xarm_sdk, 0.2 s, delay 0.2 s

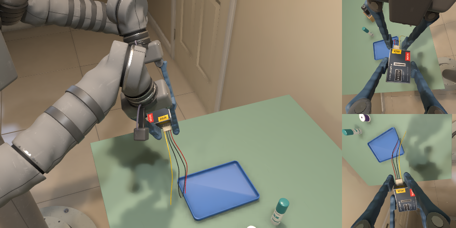R 558 159 226, 16 35 -92, -82 -48 -33, 29. L 511 209 238, 44 -27 -86, -85 -44 -30, 59. Camera 793 -335 807, -30 66 -69, 91 42 1
right.set_servo_cartesian([557.6, 158.8, 226.4, -160.6, 11.9, -55.5])
right.set_gripper_position(196)
left.set_servo_cartesian([511.0, 209.5, 238.2, -160.6, -24.9, -71.0])
left.set_gripper_position(407)

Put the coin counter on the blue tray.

right.set_servo_cartesian([561.4, 155.5, 222.2, -160.4, 16.1, -54.3])
left.set_servo_cartesian([510.8, 209.4, 238.8, -160.6, -24.9, -71.1])
left.set_gripper_position(337)
